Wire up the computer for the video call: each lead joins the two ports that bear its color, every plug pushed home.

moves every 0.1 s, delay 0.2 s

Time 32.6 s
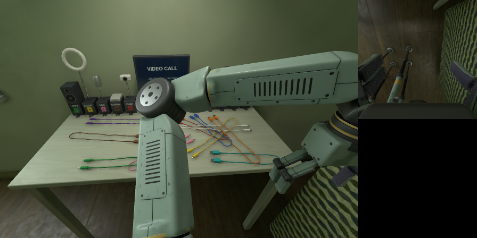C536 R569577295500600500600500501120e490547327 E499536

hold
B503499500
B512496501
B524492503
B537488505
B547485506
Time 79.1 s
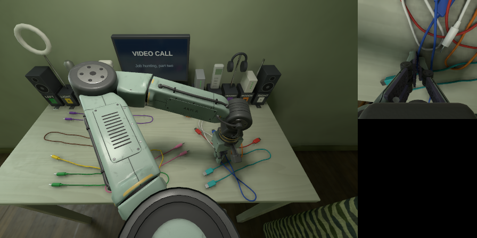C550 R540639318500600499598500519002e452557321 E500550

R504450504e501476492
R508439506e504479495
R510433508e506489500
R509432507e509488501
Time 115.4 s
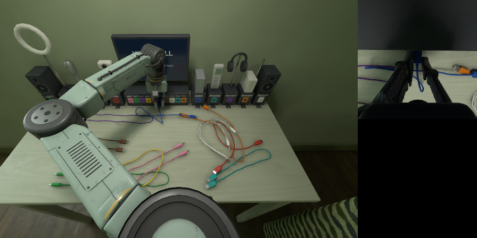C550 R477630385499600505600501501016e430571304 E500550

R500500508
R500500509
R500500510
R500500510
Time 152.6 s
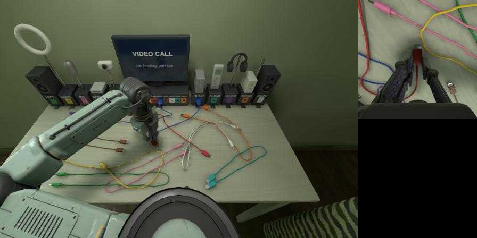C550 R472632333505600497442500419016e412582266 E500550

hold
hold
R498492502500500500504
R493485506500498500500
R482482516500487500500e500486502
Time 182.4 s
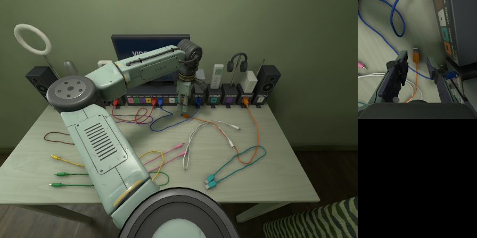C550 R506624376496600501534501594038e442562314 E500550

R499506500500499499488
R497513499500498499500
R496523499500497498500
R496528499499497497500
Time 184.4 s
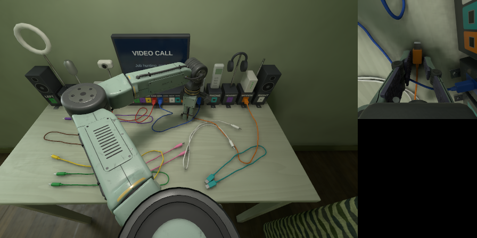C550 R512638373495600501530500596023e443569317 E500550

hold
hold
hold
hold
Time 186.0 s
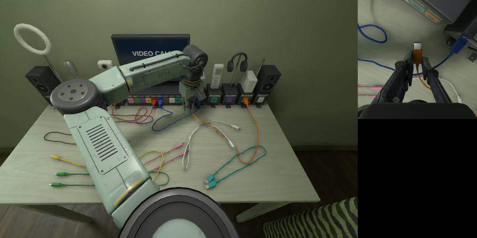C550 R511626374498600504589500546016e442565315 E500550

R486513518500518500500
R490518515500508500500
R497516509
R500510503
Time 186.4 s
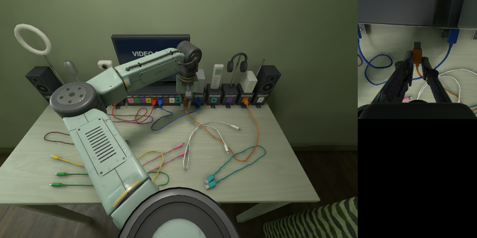C550 R507626378500600504600500503016e441567315 E500550

R500504501
hold
hold
hold
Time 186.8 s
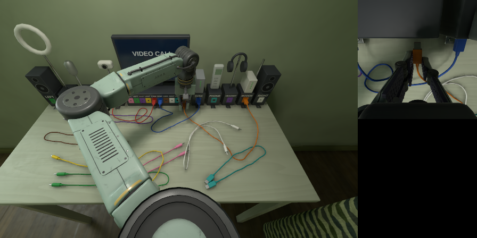C550 R506631381500600505600500501016e441570315 E500550

R500500500500500500490
R500500502
R500500504
R500500504
R500500504
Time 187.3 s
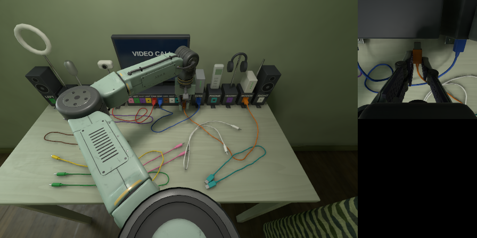C550 R506631381500600505600500501016e441570316 E500550

R500500505
R500500506
R500500506e503496502
R500500506501500500500
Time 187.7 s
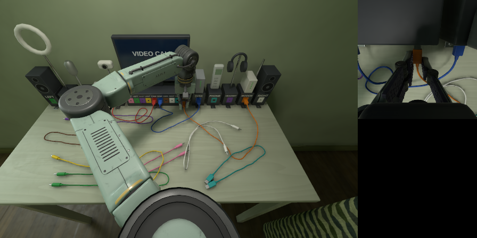C550 R506631383500600505600500501016e442570317 E500550

R500500507
R500500508502500500500
R500500507
R500500509
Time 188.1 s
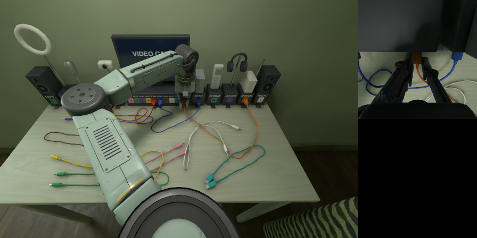C550 R506631385500600505600500501016e444570318 E500550

R500500511
R500500512
R500500511
R500500514
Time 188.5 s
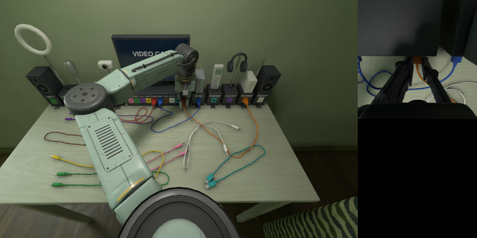C550 R506631387499600504600501501016e445570319 E500550

R500501501500500500500
hold
hold
hold
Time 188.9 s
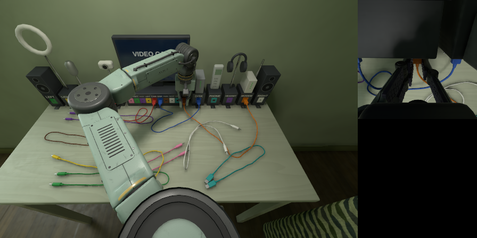C550 R506631387499600503600501502016e446570319 E500550

hold
hold
R500500500500500500500
hold
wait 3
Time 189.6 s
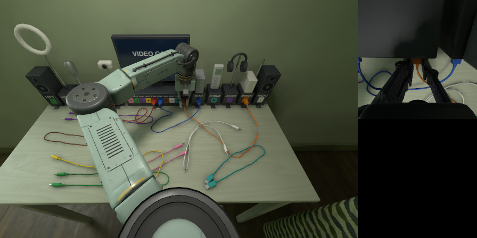C550 R506631387499600503600501502016e445570319 E500550

R500501500500500500510
R500500500500500499506
R500494498
R501486494500502500516
R505480482501508500500
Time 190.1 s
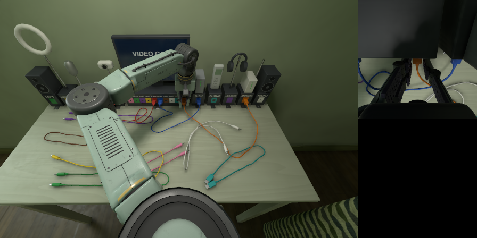C550 R506631387500600503600500502022e445571319 E500550

R511480471501515500500
R523487470501525500500e496494496
R534496477500533500500e508497506
R539500483500538500500e512501510
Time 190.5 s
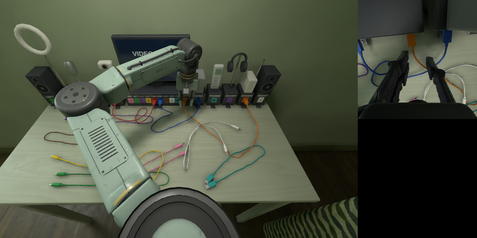C550 R510623378500600505599500486038e442568316 E500550

R537501486500539499500e515504512
R536501487501540499500e514505511
R534502489501539499500e516507512
R534502489500540499500e517505512
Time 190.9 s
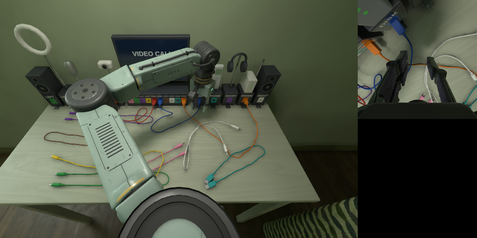C550 R525623371503600504577500436038e446567319 E500550

R534501488500540499500
R534501488500540498500
R534501488500539498500
R536502487500539499500e525503513
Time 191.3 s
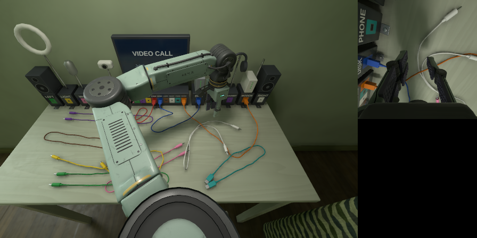C550 R540623366507600502528500404038e454570324 E500550

R539502486500539499500e527503513
R540501486500536499500e530504513
R537501487500530499500e529504511
R530501490500520499500e523502508
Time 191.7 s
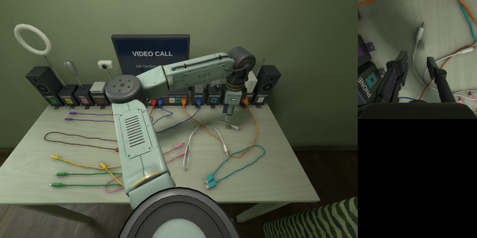C550 R556624360508600497471500404038e464572330 E500550

R521501493499510499500e516500505
R510500497500503499500e507499502
R503501498500501500500
hold
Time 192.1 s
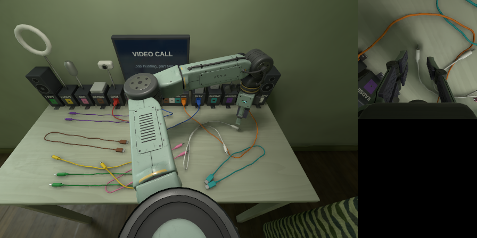C550 R567624356508599494448500415038e475573334 E500550

hold
R497505503500500499485
R494512505
R490521506500501500500
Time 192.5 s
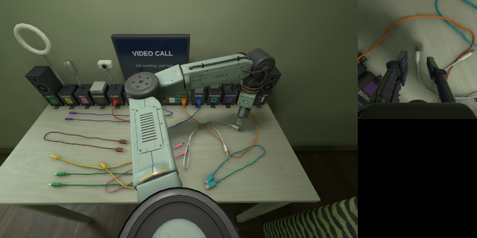C550 R567624356508600495448500415038e476573334 E500550

R488527506500502500500
R491526505
R496521502
R500513500
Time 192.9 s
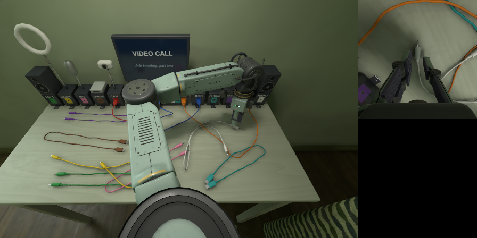C550 R563634359509599494446500416023e473578333 E500550

R500508500500500500486e500500500
R500504500
hold
hold
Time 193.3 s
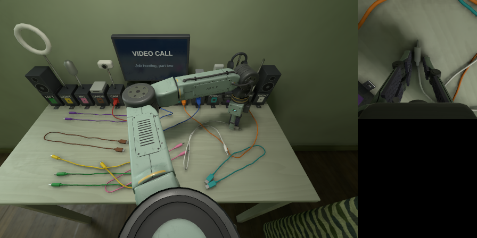C550 R563638359509599494446500416023e472581333 E500550

hold
hold
hold
R500501500499500500496
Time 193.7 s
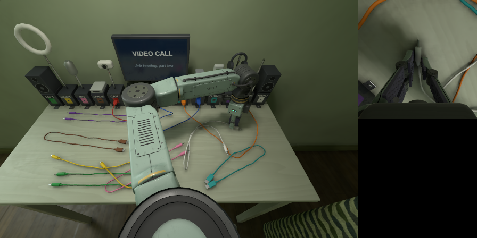C550 R563639359509599495446501416012e471581333 E500550

hold
hold
R500499499
R500493499
R501484500500497500500
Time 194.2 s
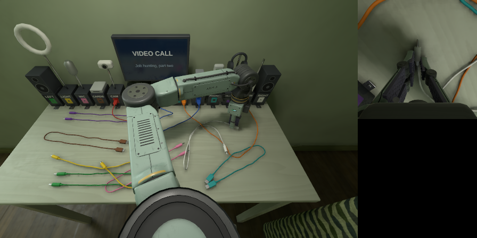C550 R563639359509599494446500416011e472581333 E500550

R504472502500487500500
R509467504500475500500
R516471508500465499500e511481503
R522482510500461499500e516484504
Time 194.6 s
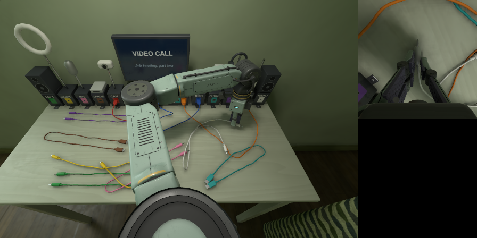C550 R563632359510599495453500412011e472578333 E500550

R525489511500459499500e521488505
R525494511500459499500e523492505
R524497511500459499500e522493504
R524499510500459499500e522492503
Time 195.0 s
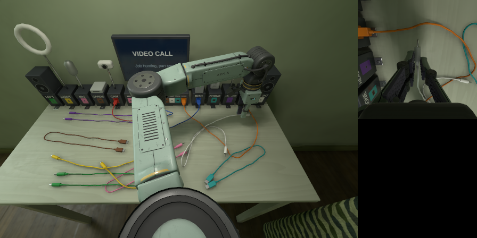C550 R572623363512599501506500400011e479571335 E500550

R524499510501458499500
R524499510501458499500
R524499511501458499500
R525499511501459499500e532492500
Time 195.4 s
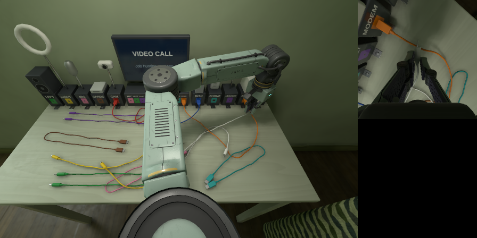C550 R582623367510599508562500421011e490568336 E500550

R528499513501460499500
R532501515501461500500
R533510517501470500500
R531518519501481500500
